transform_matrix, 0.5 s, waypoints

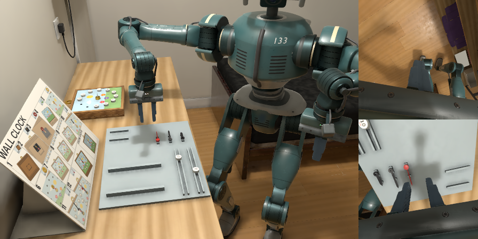R 402 -297 104, 0 -1 -100, 60 -80 1, 31. L 421 260 148, -1 0 -100, -8 -100 0, 0. Base. Camera 1197 288 690, -74 -43 -52, -48 87 -3
right matrix: 0.801 0.598 -0.003 0.402 0.598 -0.801 -0.013 -0.297 -0.010 0.009 -1.000 0.104; gripper: 0.031
left matrix: 0.997 -0.080 -0.008 0.421 -0.080 -0.997 -0.001 0.260 -0.008 0.002 -1.000 0.148; gripper: 0.000
base: 0.000 0.000 0.000

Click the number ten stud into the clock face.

right matrix: 0.801 0.598 0.000 0.450 0.598 -0.801 -0.007 -0.165 -0.004 0.005 -1.000 0.085
left matrix: 0.997 -0.080 -0.008 0.421 -0.080 -0.997 -0.002 0.260 -0.008 0.003 -1.000 0.148
